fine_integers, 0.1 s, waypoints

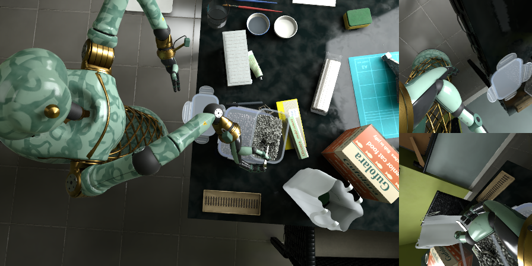R 571 -97 231, 97 -26 1, -18 -69 -70, 25, tips 12 20 104, 18 58 106, 4 58 105. L 291 157 14, 25 -97 -3, 2 -3 100, 81, tips 13 31 89, 18 -110 90, 3 -111 91. Camera 400 -117 1083, -2 11 -99, 100 6 -1
57073,-9720,23096,-17189,9905,-19405,2524,1196,2020,10403,1752,5808,10561,355,5801,10545,29109,15692,1441,15896,2138,1826,8060,1307,3117,8890,1766,-11007,8997,348,-11075,9075

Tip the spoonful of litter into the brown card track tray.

57089,-9867,23104,-17138,9945,-19304,2518,1150,2020,10407,1848,5766,10583,381,5761,10554,29123,15632,1445,15888,2096,1849,8060,1310,3138,8872,1800,-10992,9005,387,-11081,9100
